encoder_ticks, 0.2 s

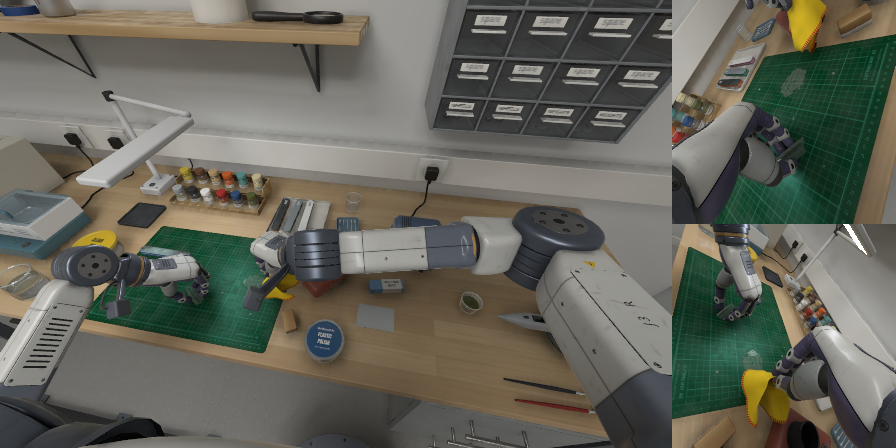R joints 79 5 -94 108 -142 57 -122, 411 207 110, 11 17 -98, 52 83 21, 0, tips 14 39 125, 22 48 125, 6 50 126, -12 47 121, -28 88 110. L joints -21 42 30 118 73 -80 -39, 374 399 19, 0 0 -100, -76 65 0, 14, tips 15 -29 124, 21 -59 125, 4 -57 125, -13 -53 122, -27 -55 109. Torso joints 639. Camera 129 14 572, 69 12 -71, 17 -98 0
2947,2108,974,3278,432,2695,663,0,14,39,125,22,48,125,6,50,126,-12,47,121,-28,88,110,1810,2524,2384,3390,2878,1135,1601,14,15,-29,124,21,-59,125,4,-57,125,-13,-53,122,-27,-55,109,639

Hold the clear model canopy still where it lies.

2947,2108,974,3278,432,2695,663,0,20,75,106,18,28,115,5,39,120,-12,47,121,-28,89,110,1810,2524,2383,3389,2877,1136,1600,0,15,-35,123,21,-56,125,4,-56,125,-13,-52,122,-27,-54,109,639
